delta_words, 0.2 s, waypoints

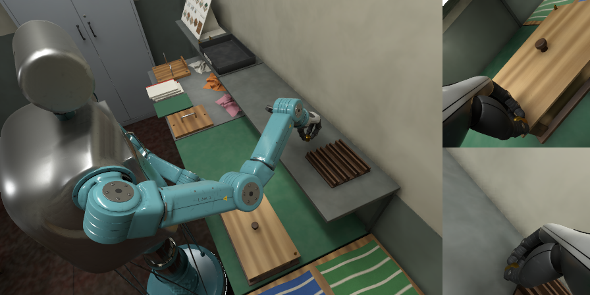R 223 690 660, 3 100 2, 86 -4 52, 8, tips 15 39 125, 21 61 126, 3 63 127. L -124 965 565, -5 100 0, -97 -5 -23, 8, tips 15 -37 126, 20 -60 124, 3 -61 125. Base. Camera 1064, -9 73 68, 99 12 0

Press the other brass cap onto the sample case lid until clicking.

R down 1 away 1 close 8t498517494i499492498m501487495 L left 1 down 4 away 1 tipaway 0 close 8t501480493i500509497m502510496 B500500500
